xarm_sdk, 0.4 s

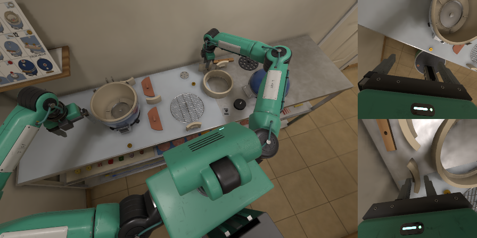R 679 -455 71, 0 1 -100, -95 30 0, 34. L 478 324 318, 0 0 -100, 0 -100 0, 110. Base. Camera 63 87 940, 37 -19 -91, -48 -87 -1
right.set_servo_cartesian([679.3, -454.9, 70.9, -180.0, 0.6, -107.6])
right.set_gripper_position(260)
left.set_servo_cartesian([478.3, 324.2, 317.6, 180.0, 0.1, 0.0])
left.set_gripper_position(850)
base.move(0.0, 0.0, 0.0)

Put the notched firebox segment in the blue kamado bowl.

right.set_servo_cartesian([678.5, -455.4, 59.3, -180.0, 0.5, -107.6])
left.set_servo_cartesian([478.1, 324.2, 317.8, 180.0, 0.1, 0.0])
base.move(0.1, 0.1, 0.0)
